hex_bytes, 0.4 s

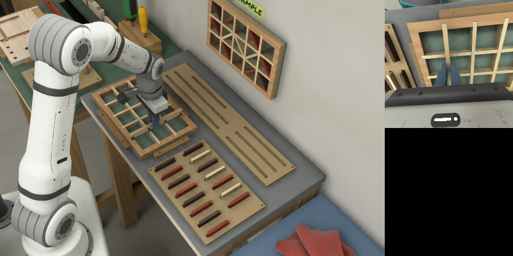R -113 1007 914, 1 100 0, -57 1 82, 7. Camera 1049, 0 75 66, 100 0 0

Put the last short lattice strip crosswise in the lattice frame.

7F5804851800800800FF8
